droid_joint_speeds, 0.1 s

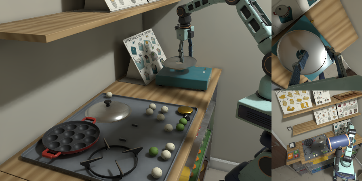R joints 9 41 6 70 -13 68 -5, 631 -97 147, 2 -14 -99, 9 -99 14, 75. Torso joints 352. Base. Camera -445 1084 595, 74 -55 -39, -60 -80 -2

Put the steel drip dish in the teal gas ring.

[0.00, -0.01, -0.03, 0.22, 0.01, -0.28, 0.12, 0.49, 0.000, 0.000, 0.000, 0.00]
